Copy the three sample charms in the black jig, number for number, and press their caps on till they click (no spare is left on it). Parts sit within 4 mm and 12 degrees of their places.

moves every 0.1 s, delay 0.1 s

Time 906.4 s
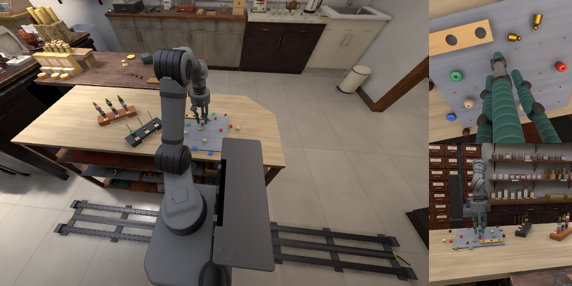C554 R481653403500600500591500541033e470550352

R499514500
R500511500
R500507500
R500504500
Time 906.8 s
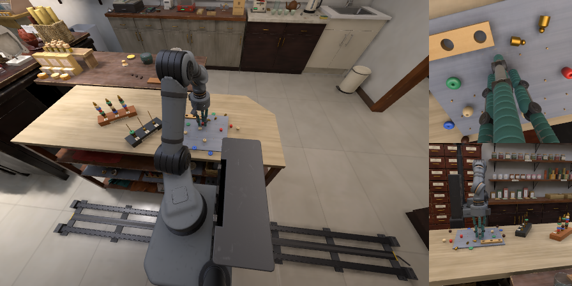C554 R481658403500600500591500541028e471552355

hold
hold
R500500500500500500480
hold
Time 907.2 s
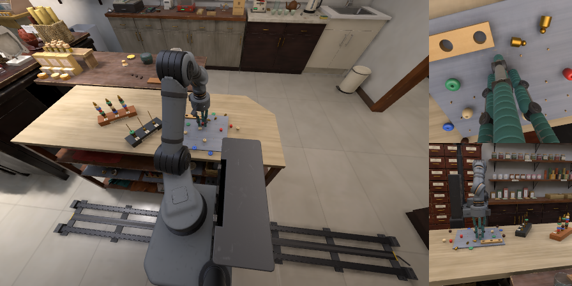C554 R481659403500600500591500541028e471552355

hold
hold
hold
hold
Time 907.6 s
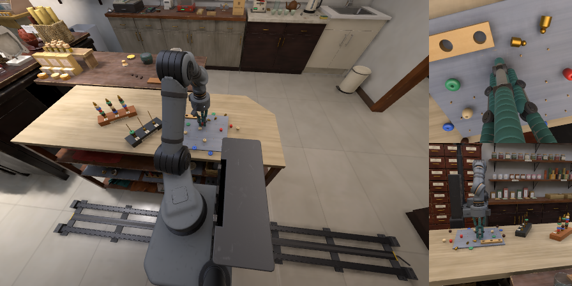C554 R481659403500600500591500541017e471552355

R500499500
R500495500
R499490500
R492482498
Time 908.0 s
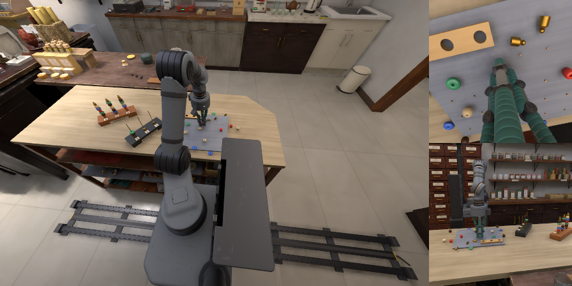C554 R481658403500600500591500541016e470552355

R484477495
R471477491
R460481488
R455483487
